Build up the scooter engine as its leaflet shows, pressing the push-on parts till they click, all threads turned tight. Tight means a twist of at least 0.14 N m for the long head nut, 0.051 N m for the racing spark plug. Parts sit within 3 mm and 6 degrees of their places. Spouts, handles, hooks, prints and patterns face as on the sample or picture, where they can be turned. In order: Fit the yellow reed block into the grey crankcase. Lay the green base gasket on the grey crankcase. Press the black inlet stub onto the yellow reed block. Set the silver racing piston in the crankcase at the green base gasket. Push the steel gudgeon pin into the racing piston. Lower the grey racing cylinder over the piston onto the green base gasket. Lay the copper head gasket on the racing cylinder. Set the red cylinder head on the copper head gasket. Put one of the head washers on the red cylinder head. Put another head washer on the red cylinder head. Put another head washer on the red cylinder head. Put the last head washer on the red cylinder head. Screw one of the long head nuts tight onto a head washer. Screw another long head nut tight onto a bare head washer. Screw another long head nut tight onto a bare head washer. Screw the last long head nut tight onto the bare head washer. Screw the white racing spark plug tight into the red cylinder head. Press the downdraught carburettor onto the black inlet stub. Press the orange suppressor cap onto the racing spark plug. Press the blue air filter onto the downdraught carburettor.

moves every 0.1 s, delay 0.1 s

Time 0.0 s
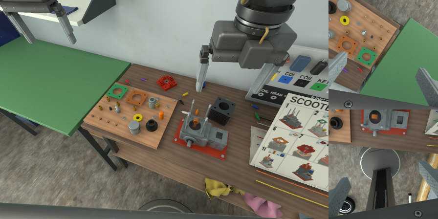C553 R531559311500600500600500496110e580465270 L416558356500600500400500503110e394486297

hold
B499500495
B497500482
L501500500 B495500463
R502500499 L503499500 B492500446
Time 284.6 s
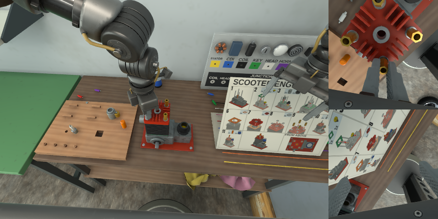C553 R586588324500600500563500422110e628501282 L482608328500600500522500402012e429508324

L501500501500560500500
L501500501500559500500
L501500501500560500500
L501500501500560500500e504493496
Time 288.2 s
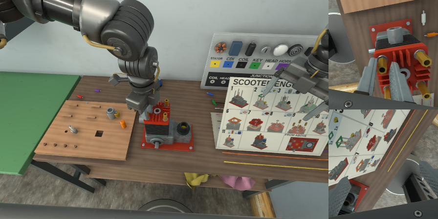C553 R586588324500600500563500422110e628501282 L482609328500600500525500597021e425516328

L500499499500442500500
L499500500500449500500
L500500500500460500500e500502501
L500500500500476500500
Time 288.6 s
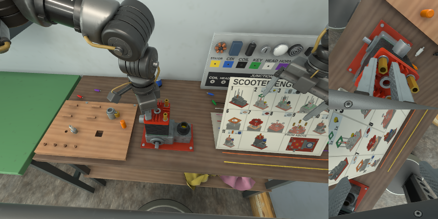C553 R586588324500600500563500422110e628501282 L482608328500600500452500588021e425518329

hold
hold
L500500500500501500479
hold
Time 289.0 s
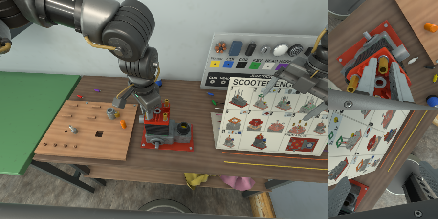C553 R586589324500600500563500422110e628501282 L482608328500600500440500580021e425518329

hold
hold
hold
hold
L499500500500523500500
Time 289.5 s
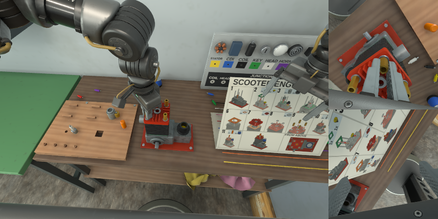C553 R586589324500600500563500422110e628501282 L482609328500600500441500580012e425518329

L499500500500546500500
L499500500500558500500e501495498
L499500500500559500500
L499500501500560500500e503492497
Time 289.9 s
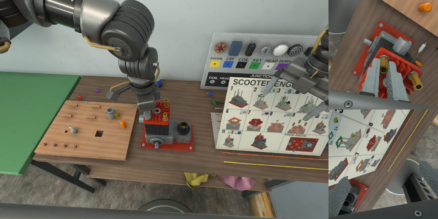C553 R586589324500600500563500422110e628501282 L482609328500600500497500600012e425517328

L499500501500560500500
L499500501500560500500
L499500501500560500500e502494497
L499500502500559500500
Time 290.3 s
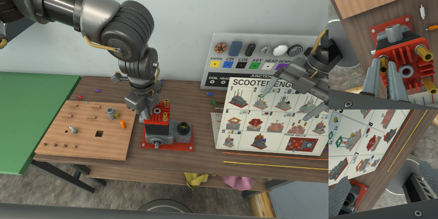C553 R586589324500600500563500422110e628501282 L482609328500600500573500569012e426514327

L500500502500559500500
L500500502501560500500e504492497
L500500502501559500500
L500500502501559500500
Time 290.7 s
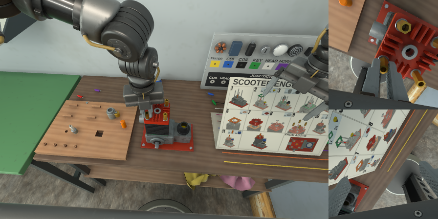C553 R586589324500600500563500422110e628501283 L482609328500600500600500492012e427511326

L501500502501559500500e503493496
L501500502501560500500
L501500502500560500500
L501501502500560500500e504493497
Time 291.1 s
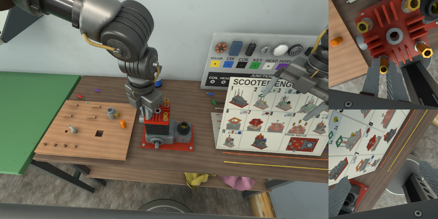C553 R586588324500600500563500422110e628501282 L482608328500600500562500422012e428509325

L502501502500560500500
L502501501500560500500
L502501501500560499500
L502501501500560499500e504493496
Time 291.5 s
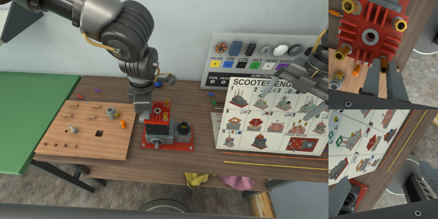C553 R586588324500600500563500422110e629501282 L482608328500600500483500401012e429507324

L502501500500560500500
L502501500500560500500
L502501500500558500500
L501501500500550500500
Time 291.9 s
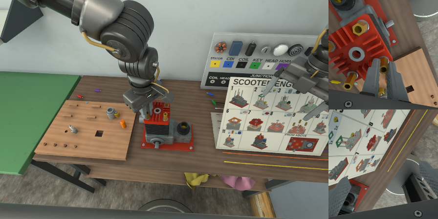C553 R586588324500600500563500422110e628501282 L482608328500600500416500446012e431504322

L501501500500538500510e503495498
L501500500500522500509
hold
hold
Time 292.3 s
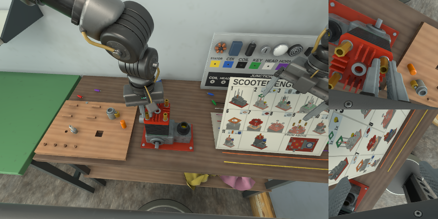C553 R586589324500600500563500422110e628501282 L482609328500600500401500489020e431503322

L500500500
hold
hold
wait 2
L500500500500477500500
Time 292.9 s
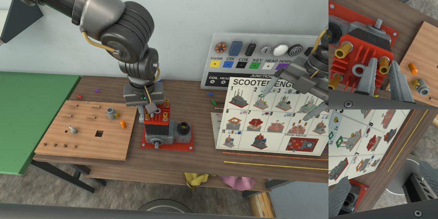C553 R586589324500600500563500422110e628501282 L482609328500600500401500488021e431503322

L500500500500454500500
L500500500500441499500e496506503
L499500500500441500500
L500500499500441500500
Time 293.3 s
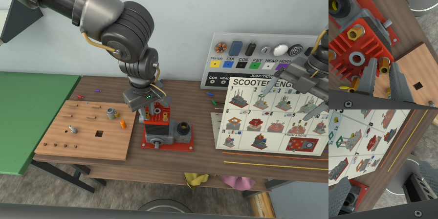C553 R586589324500600500563500422110e628501282 L482609328500600500433500426021e430505323

L500500499500440500500
L500500500500441500500e496505503
L499500500500440500500
L500500500500440500500
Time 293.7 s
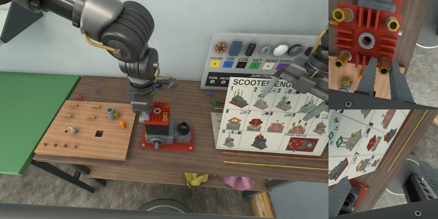C553 R586589324500600500563500422110e628501282 L482609328500600500510500401021e429508324

L500500500500444500500e497504502
L500500500500462500500
L500500500500482500500
L500500499500495500500
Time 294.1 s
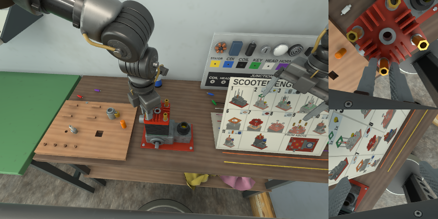C553 R586588324500600500563500422110e628501282 L482609328500600500561500421021e428509325

hold
hold
L500500500500500500479
hold
hold
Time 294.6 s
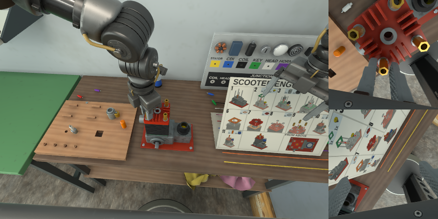C553 R586588324500600500563500422110e628501282 L482609328500600500562500421017e428509325

hold
hold
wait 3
L500500500500523500500
L500500500500546500500
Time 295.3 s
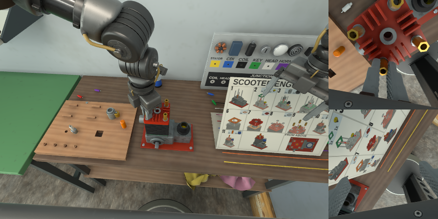C553 R586588324500600500563500422110e628501282 L482609328500600500560500420012e428509325

L500500500500559500500
L499500500500559500500e503492496
L499500501500560500500
L499500501500558500500
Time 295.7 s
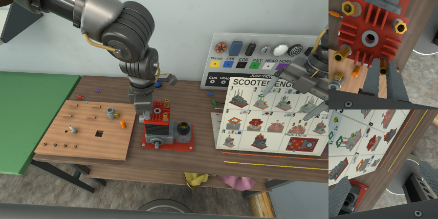C553 R586588324500600500563500422110e628501282 L482609328500600500485500401012e429506324

L499500501500553500500
L500500501500543500500
L500500501500527500500
Le501496498
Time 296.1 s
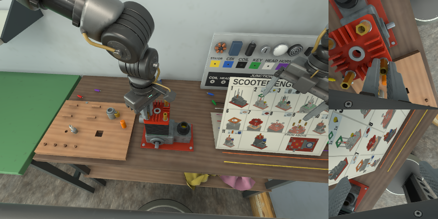C553 R586588324500600500563500422110e628501282 L482609328500600500427500432012e430505323

hold
hold
L500500501500501500510
L500500501500501500509
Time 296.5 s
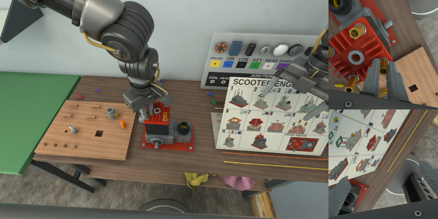C553 R586588324500600500563500422110e628501282 L482609328500600500424500435012e430504323

hold
hold
hold
hold
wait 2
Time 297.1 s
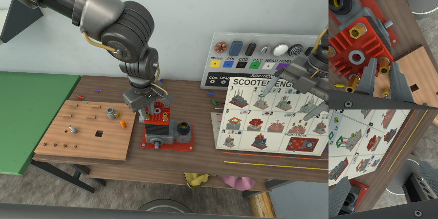C553 R586588324500600500563500422110e628501282 L482609328500600500423500436021e430504323

L500488500500499500500
L497477500500496500512
L486473501500490500500
L472481502500483500500
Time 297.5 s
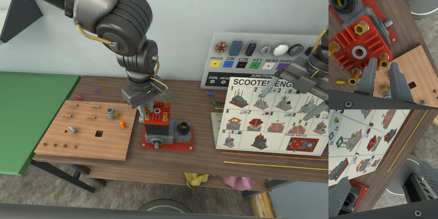C553 R586588324500600500563500422110e628501282 L480602328500600500428500431033e427500320

L457495504500480500500
L447509505500479500500e453505495
L443518506500479500500e451511496
L444520505500480500500e452515495
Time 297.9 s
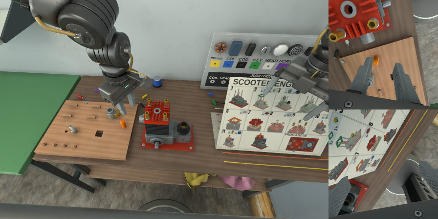C553 R586588324500600500563500422110e629501282 L461603330500600500450500413033e409502317

L445520505500480500500e449523494
L446521505500480500500e447530493
L445521505500479500500e446536490
L445521505500480501500e449535486
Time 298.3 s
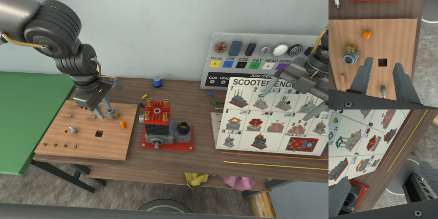C553 R586589324500600500563500422110e628501282 L438612332501600500477500403033e387513314

L445521505500480501500e453529481
L445521505500479501500e459523478
L446521505500479500500e460526476
L446522505501479500500e463530475
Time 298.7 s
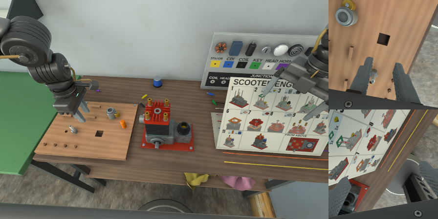C553 R586588324500600500563500422110e628501282 L416620334500600500506500400033e369524305

L449525505500480500500e468530477
L456527504500480501500e477524482
L470525503500480501500e487518490
L484521502501481501500e494516496
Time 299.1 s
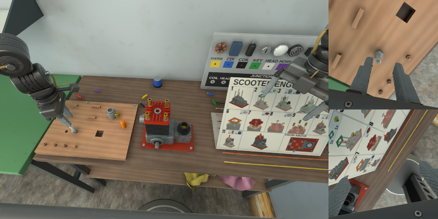C553 R586588324500600500563500422110e629501282 L399631335500600499534499406033e360535297

L495512501501488501500e497510499
L499504500500495500500e498505499
hold
L500500500500500500500
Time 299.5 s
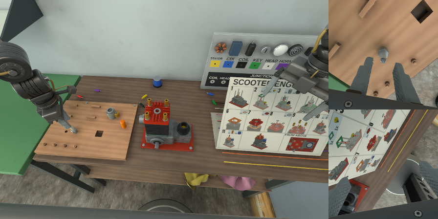C553 R586588324500600500563500422110e628501282 L397634335500600500545500411033e358538297

hold
hold
L500501500500492500500
L500504499500485500500
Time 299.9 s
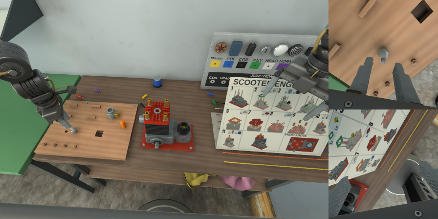C553 R586588324500600500563500422110e628501282 L397634335500600500548500412033e358538297

L499506499500481500500
L500508500500480500500
L500509501500480500500
L500510500500480500500
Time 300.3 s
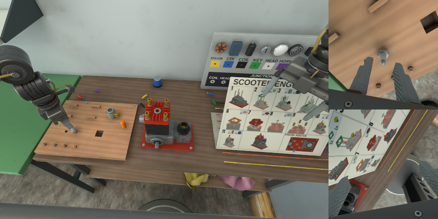C553 R586588324500600500563500422110e628501282 L397637335500600500570500429033e358540298

L500511500500480500500
L500513499500480500500
L500513500500481500500
L500512500501481500500
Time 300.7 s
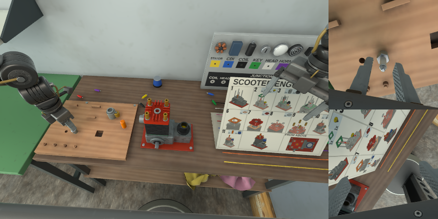C553 R586588324500600500563500422110e628501282 L397642335500600499587500451033e359544298

L500510500501481500500e500504501
L500509499500480500500
L500508500500480500500
L500508500500481500500
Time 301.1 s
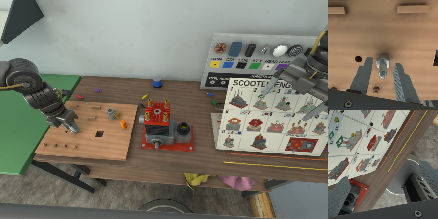C553 R586589324500600500563500422110e628501282 L397647335500600500597500477033e359547299

L500507500500484500500
L500507500500489500500
L500505499500494500500
hold
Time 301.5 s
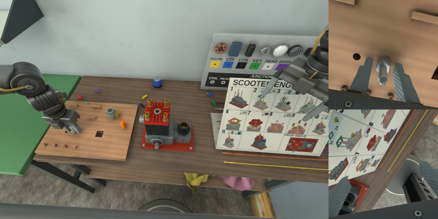C553 R586589324500600500563500422110e628501282 L397650335500600500600500494033e359549299

hold
L500500500500500500476
hold
hold
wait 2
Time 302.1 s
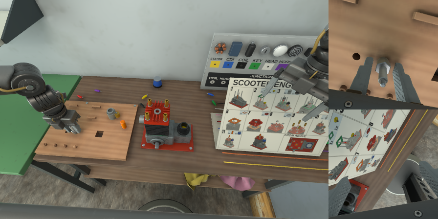C553 R586589324500600500563500422110e628501282 L397650335500600500600500494022e359549299

hold
hold
hold
L500488500500499500500
L502477500500496500500
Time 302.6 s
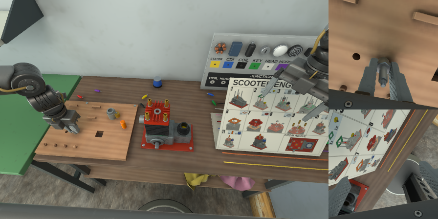C553 R586589324500600500563500422110e629501282 L397649335500600500600500495019e359548299

L512470500500489500500
L523471499500483500500
L532472499500480500500e516483515
L537475500500480500500
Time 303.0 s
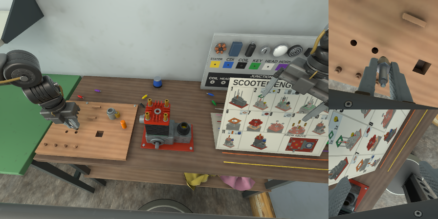C553 R586589324500600500563500422110e629501282 L405637335500600501599500515019e361542301

L539478500499480500500
L541478500500479500500
L541479499500479500500
L541479499500479500500e530479521
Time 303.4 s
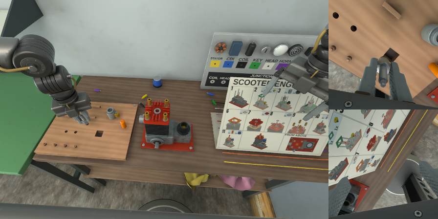C553 R586588324500600500563500422110e628501282 L421627335500600501590500543019e371536310

L541479500499479499500e533473519
L540479500499479500500e532474517
L541479499500479500500
L540479499500479500500
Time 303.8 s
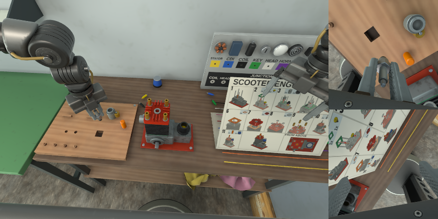C553 R586589324500600500563500422110e628501282 L437619335499600500574500567019e384526317

L540479499500479499500e533482512
L541479500500479499500e537474509
L541479500500479500500e538475508
L541479500500479500500e537481507
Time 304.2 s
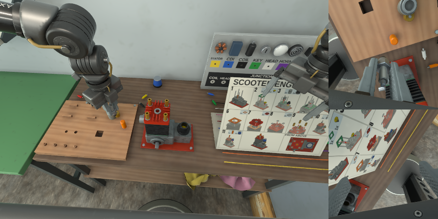C553 R586589324500600500563500422110e628501282 L454611335500600500551500586019e399518322

L541478499500479500500e535485506
L540479500500479500500e535487505
L540480500500479500500e535488504
L541481500500479499500e535489502
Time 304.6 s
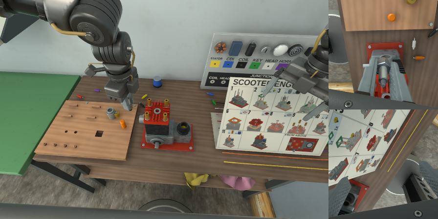C553 R586589324500600500563500422110e628501282 L470602335499600500524500597019e414512324

L541483499500480499500e537488500
L541488499500479500500e539485497
L535498500500479500500e535493499
L527507500500480500500e526504503
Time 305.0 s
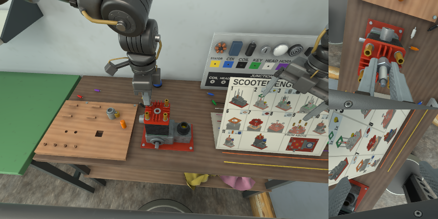C553 R586588324500600500563500422110e628501282 L486597336499600500495500600019e429507324

L516513500500480499500e515511506
L506514500500481499500
L500509500500487499500
hold
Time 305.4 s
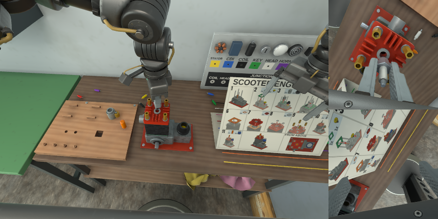C553 R586589324500600500563500422110e628501282 L490602335500600500470500595019e433512326

L500499500
hold
hold
L500502500
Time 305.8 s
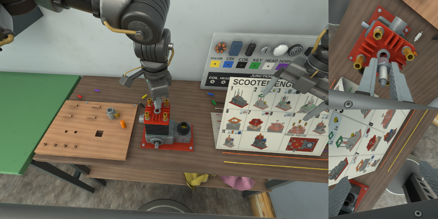C553 R586589324500600500563500422110e628501282 L490602335500600500470500595019e433512326

L499504500
L500506499
L500506499
L500507500
